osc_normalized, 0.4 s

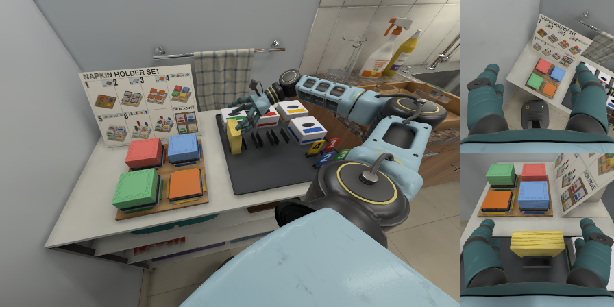R 461 -391 149, 42 74 -53, 87 -50 0, 112, tips 18 -72 128, 19 72 128, -19 72 127, -19 -71 128. L 445 30 610, 64 -7 -77, -4 -100 6, 112, tips 19 66 131, 19 -66 131, -19 -66 131, -19 66 131. Base. Head -41 49. Camera 111 -54 503, 49 -43 -75, -66 -75 0

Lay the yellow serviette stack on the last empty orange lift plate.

[-0.004, 0.002, -0.113, -0.008, 0.010, 0.000, -1.00, 0.000, 0.000, 0.000, 0.000, 0.000, 0.000, 0.000, 0.000, 0.000, 0.000, 0.000, 0.000, 0.000, 0.000, 0.000, 0.000, 0.000, 0.000, -1.00, 0.000, 0.000, 0.000, 0.000, 0.000, 0.000, 0.000, 0.000, 0.000, 0.000, 0.000, 0.000, 0.000, 0.000, 0.000, 0.000, 0.000]
